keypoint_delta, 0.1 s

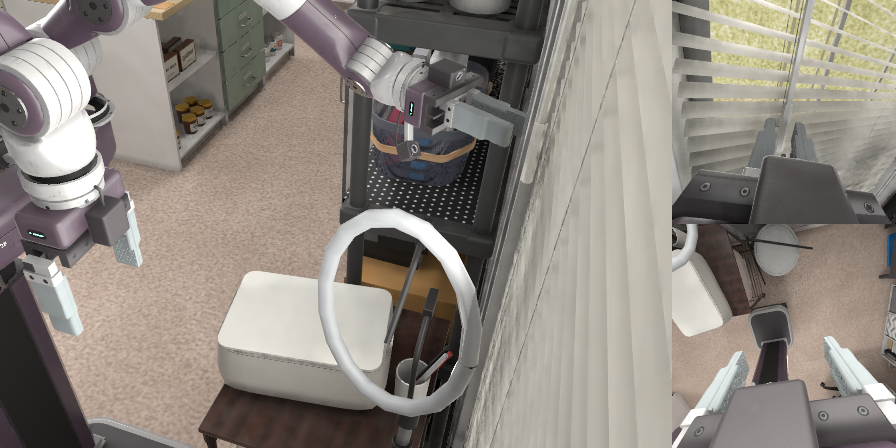R -240 448 448, 0 100 0, -32 0 -95, 94. L 207 352 621, 70 -1 -72, -72 0 -70, 22. Camera 1738, 1 63 78, 100 -2 0

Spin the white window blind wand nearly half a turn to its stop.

R501500500 L504500491503500503502500504
